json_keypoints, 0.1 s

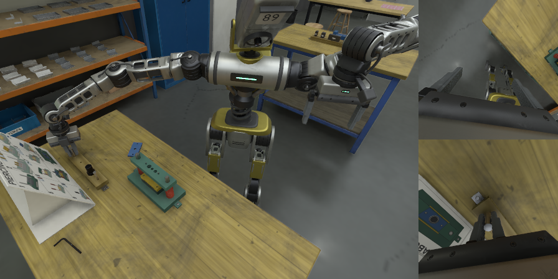R 320 -704 44, 0 0 -100, -59 81 0, 15. L 355 235 390, 0 0 -100, 0 -100 0, 110. Base. Camera 916 4 776, -73 -13 -67, -19 98 1
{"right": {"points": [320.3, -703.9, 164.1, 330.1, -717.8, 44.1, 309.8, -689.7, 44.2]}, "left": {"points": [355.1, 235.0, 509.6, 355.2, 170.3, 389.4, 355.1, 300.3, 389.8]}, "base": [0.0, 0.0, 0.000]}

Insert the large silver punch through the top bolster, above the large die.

{"right": {"points": [319.7, -703.2, 175.6, 321.4, -713.6, 55.6, 318.4, -693.9, 55.5]}, "left": {"points": [353.9, 237.6, 509.0, 354.1, 172.7, 389.0, 354.1, 302.7, 389.1]}}
